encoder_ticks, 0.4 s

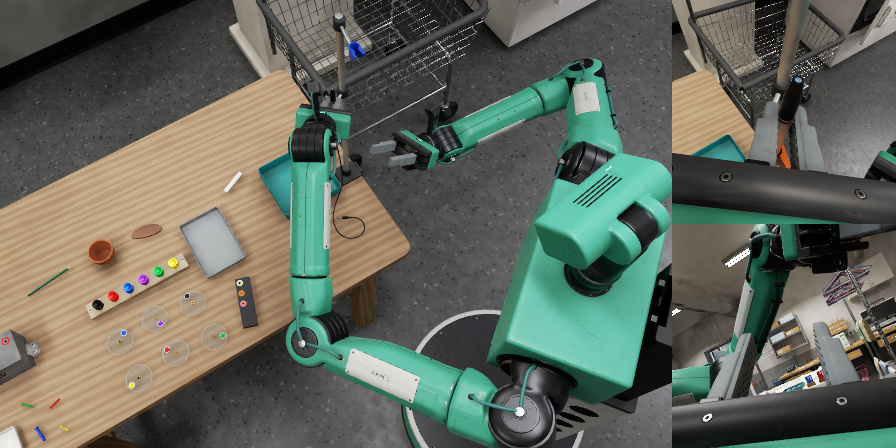R joints 10 65 -37 125 -135 -38 32, 487 -209 425, 49 69 53, 87 -40 -28, 50. L joints 74 -1 -58 79 -105 58 -11, 628 -259 483, 16 -84 -52, -98 -18 -1, 11. Torso joints 694. Camera 268 471 1628, 19 -37 -91, -92 -38 -4
2165,2790,1625,3470,511,1617,2408,50,2892,2036,1384,2947,859,2712,1928,11,694

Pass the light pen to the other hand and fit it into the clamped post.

2166,2791,1625,3470,511,1617,2408,50,2876,2041,1376,2952,852,2700,1923,0,694
